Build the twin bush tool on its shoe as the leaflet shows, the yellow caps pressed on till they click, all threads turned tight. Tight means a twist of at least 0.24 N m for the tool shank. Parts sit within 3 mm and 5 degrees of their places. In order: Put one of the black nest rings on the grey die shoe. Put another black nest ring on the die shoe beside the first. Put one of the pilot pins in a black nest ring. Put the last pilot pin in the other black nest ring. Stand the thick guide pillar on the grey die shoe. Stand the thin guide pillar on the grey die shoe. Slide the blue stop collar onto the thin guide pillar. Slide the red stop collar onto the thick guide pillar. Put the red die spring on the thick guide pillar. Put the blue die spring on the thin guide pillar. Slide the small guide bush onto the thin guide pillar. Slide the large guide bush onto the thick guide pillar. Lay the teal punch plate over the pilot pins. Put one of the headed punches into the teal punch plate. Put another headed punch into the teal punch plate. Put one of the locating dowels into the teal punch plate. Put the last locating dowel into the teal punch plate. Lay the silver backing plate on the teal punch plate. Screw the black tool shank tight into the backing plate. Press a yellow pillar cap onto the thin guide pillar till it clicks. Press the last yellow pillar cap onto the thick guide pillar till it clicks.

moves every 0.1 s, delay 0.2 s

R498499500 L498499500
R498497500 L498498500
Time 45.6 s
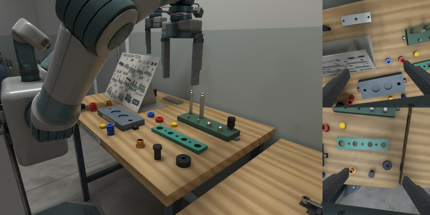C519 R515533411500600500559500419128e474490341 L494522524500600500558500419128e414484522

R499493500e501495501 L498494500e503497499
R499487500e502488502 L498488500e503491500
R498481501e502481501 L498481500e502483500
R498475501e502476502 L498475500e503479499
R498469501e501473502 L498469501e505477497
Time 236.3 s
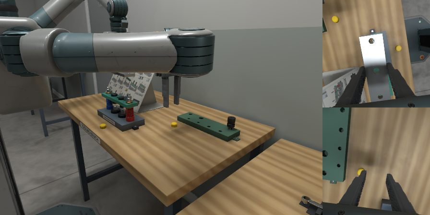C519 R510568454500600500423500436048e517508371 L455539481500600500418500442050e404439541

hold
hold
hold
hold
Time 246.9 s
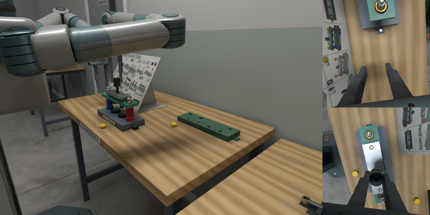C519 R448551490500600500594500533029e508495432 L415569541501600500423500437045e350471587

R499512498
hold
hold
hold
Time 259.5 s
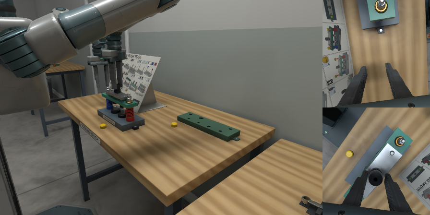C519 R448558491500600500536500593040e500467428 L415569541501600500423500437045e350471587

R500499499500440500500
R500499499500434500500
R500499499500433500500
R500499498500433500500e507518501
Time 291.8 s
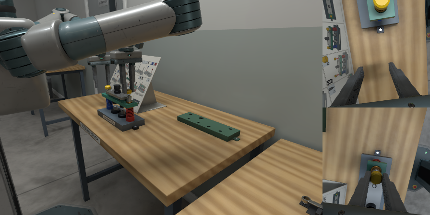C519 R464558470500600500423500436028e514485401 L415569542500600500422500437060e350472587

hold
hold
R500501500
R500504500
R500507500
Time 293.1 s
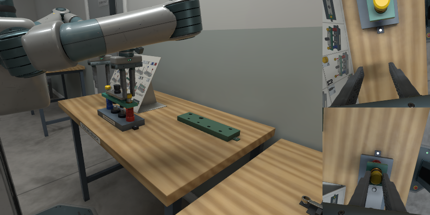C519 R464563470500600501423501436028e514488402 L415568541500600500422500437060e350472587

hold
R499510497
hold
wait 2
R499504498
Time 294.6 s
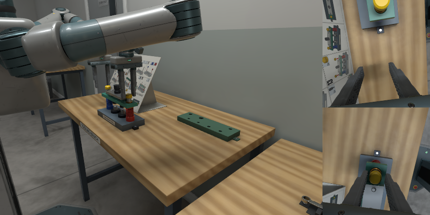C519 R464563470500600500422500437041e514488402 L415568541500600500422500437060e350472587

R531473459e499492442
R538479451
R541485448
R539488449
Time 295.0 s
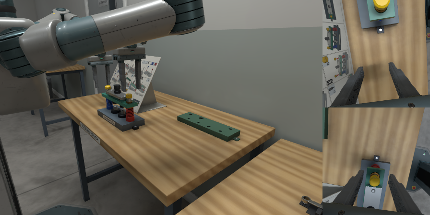C519 R470553463500600500422500437060e514484390 L415569542500600500422500437060e350472587

R533490457
R525492468499500499500
R514494481
hold
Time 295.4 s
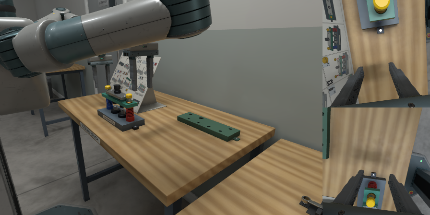C519 R483548446499600501422500437060e512486366 L415568541500600500422500437060e350472587

hold
hold
hold
hold
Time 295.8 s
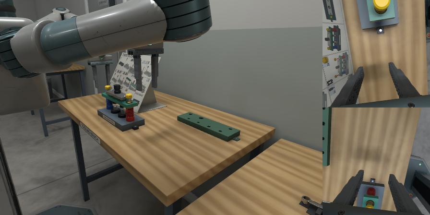C519 R487547442500600500422500437060e511487361 L415568541500600500422500437060e350472587

hold
hold
hold
hold
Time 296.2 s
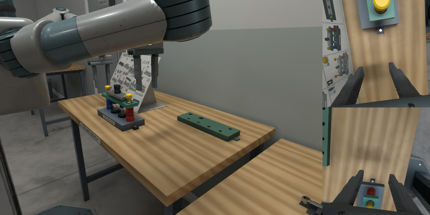C519 R487547442500600500422500437060e511487361 L415568541500600500422500437060e350472587

hold
hold
hold
hold
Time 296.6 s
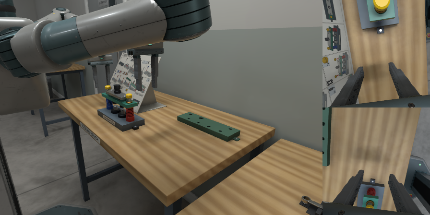C519 R487547442500600500422500437060e511487361 L415568541500600500422500437060e350472587

done
